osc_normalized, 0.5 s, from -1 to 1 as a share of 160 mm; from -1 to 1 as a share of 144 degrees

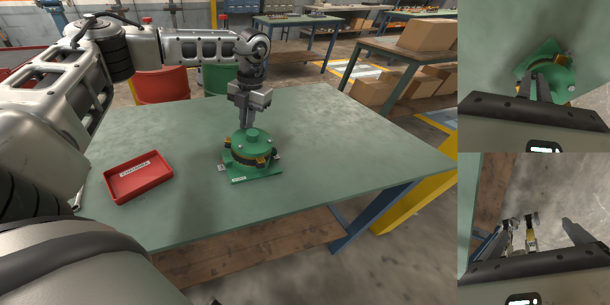R 341 -215 1067, 0 0 -100, 0 -100 0, 110. L 513 257 962, 0 1 -100, -6 -100 -1, 12. Base. Head 34 43. Camera 108 46 1273, 61 41 -68, 56 -83 0

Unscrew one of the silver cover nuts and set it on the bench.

[0.000, 0.000, 0.000, 0.000, 0.000, 0.000, -1.00, 0.000, -0.002, 0.001, -0.001, -0.003, 0.434, 1.00, 0.000, 0.000, 0.000, 0.000, 0.000]
